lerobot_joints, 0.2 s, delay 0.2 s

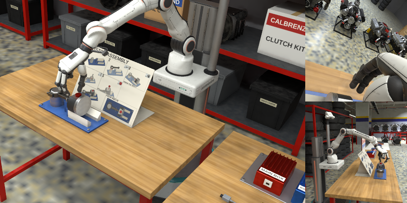R joints 12 32 79 -19 40 4, 795 -154 161, -1 1 -100, 93 -36 -2, 41, tips 22 35 177, 34 97 178, 9 98 179, -14 58 87, -31 56 79. Torso joints 499. Camera 1856 952 1009, -73 -46 -50, -57 82 9
{"j1.pos": 12.0, "j2.pos": 31.7, "j3.pos": 78.5, "j4.pos": -18.9, "j5.pos": 39.8, "j6.pos": 4.2, "grip.pos": 30, "thumb_x.pos": 21.8, "thumb_y.pos": 35.3, "thumb_z.pos": 176.7, "index_x.pos": 33.7, "index_y.pos": 96.9, "index_z.pos": 178.1, "middle_x.pos": 8.9, "middle_y.pos": 97.6, "middle_z.pos": 178.5, "ring_x.pos": -13.9, "ring_y.pos": 58.0, "ring_z.pos": 87.2, "little_x.pos": -30.7, "little_y.pos": 56.3, "little_z.pos": 78.6, "t1.pos": 499.2}

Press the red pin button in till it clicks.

{"j1.pos": 12.1, "j2.pos": 32.3, "j3.pos": 77.8, "j4.pos": -18.9, "j5.pos": 39.3, "j6.pos": 4.5, "grip.pos": 30, "thumb_x.pos": 20.9, "thumb_y.pos": 35.7, "thumb_z.pos": 176.7, "index_x.pos": 33.4, "index_y.pos": 97.2, "index_z.pos": 178.1, "middle_x.pos": 8.8, "middle_y.pos": 97.3, "middle_z.pos": 177.5, "ring_x.pos": -13.9, "ring_y.pos": 57.7, "ring_z.pos": 92.2, "little_x.pos": -30.1, "little_y.pos": 56.5, "little_z.pos": 83.4, "t1.pos": 499.2}
